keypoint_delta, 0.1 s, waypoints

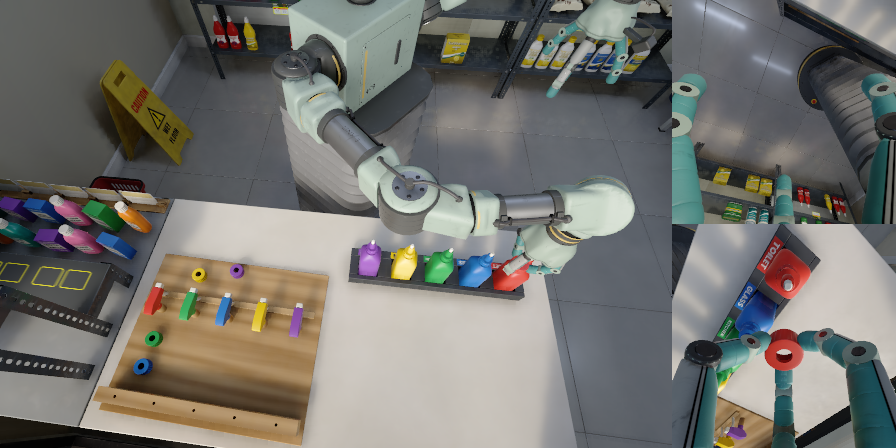R 386 661 267, -1 100 1, 0 1 -100, 29, tips 0 -22 146, 19 11 146, -20 11 145. L 495 463 622, 0 100 0, -69 0 -72, 142, tips 0 82 147, 71 -41 147, -71 -41 147. Base. Camera 879, -1 88 48, 100 1 0

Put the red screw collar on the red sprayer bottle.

R537496517500501483505500512t500515493i482488490m518490490 L500500501501500499501500499
